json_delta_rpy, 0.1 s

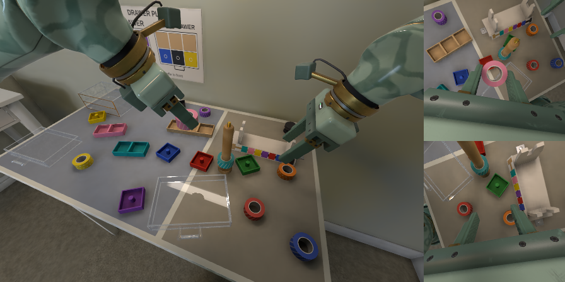R 511 -120 132, 10 38 -92, 96 -28 -1, 61. L 503 102 198, 33 -38 -87, -77 -64 -1, 45. Base. Head 8 45. Camera 247 11 389, 70 10 -70, 14 -99 0

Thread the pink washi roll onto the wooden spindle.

{"left": {"position": {"x": 7.9, "y": -20.7, "z": 2.0}, "grip": 0.38}}
